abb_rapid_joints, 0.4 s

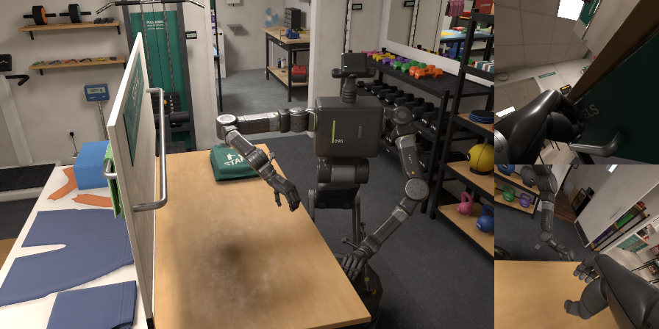R joints 89 78 -94 112 116 -51 -45, 393 -268 983, 3 8 -100, 37 93 8, 50, tips 15 14 124, 21 79 126, 4 79 125, -13 79 122, -28 82 109. L joints 45 12 -106 57 97 53 -29, 521 -49 735, 70 -46 -56, -46 31 -83, 2, tips 15 -38 125, 21 -53 124, 4 -56 125, -13 -56 122, -28 -58 109. Torso joints 324. Base. Camera 1753 -270 1837, -89 -10 -44, -9 99 -3
T_ROB_R: MoveAbsJ [88.9,78.1,-94.2,112.4,115.5,-51.2,-45.4], vmax, fine, tool0;
T_ROB_R: g_MoveTo 49.7;
T_ROB_R: Set_thumb [14.7,14.4,124.5];
T_ROB_R: Set_index [21.0,79.0,125.6];
T_ROB_R: Set_middle [3.7,79.2,125.5];
T_ROB_R: Set_ring [-12.6,79.4,121.8];
T_ROB_R: Set_little [-28.0,81.5,109.0];
T_ROB_L: MoveAbsJ [45.0,12.2,-105.9,56.8,96.9,53.2,-28.7], vmax, fine, tool0;
T_ROB_L: g_MoveTo 1.7;
T_ROB_L: Set_thumb [14.9,-37.8,124.6];
T_ROB_L: Set_index [20.8,-53.1,124.4];
T_ROB_L: Set_middle [3.6,-55.9,125.0];
T_ROB_L: Set_ring [-12.9,-56.1,121.6];
T_ROB_L: Set_little [-27.8,-58.5,109.2];
Set_torso [324.4];
Set_base [0.0,0.0,0.0];

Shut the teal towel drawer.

T_ROB_R: g_MoveTo 50.2;
T_ROB_R: Set_thumb [14.8,13.8,124.4];
T_ROB_R: Set_index [20.9,78.9,125.6];
T_ROB_R: Set_middle [3.8,79.9,125.4];
T_ROB_R: Set_ring [-12.5,79.6,121.8];
T_ROB_R: Set_little [-27.9,81.7,109.0];
T_ROB_L: MoveAbsJ [44.9,13.8,-105.9,58.5,96.3,53.2,-28.6], vmax, fine, tool0;
T_ROB_L: g_MoveTo 31.1;
T_ROB_L: Set_thumb [14.9,-24.0,124.6];
T_ROB_L: Set_index [21.6,-81.4,126.2];
T_ROB_L: Set_middle [3.6,-69.3,125.5];
T_ROB_L: Set_ring [-12.0,-67.0,121.6];
T_ROB_L: Set_little [-27.8,-69.4,109.2];
Set_base [0.0,-0.1,0.0];
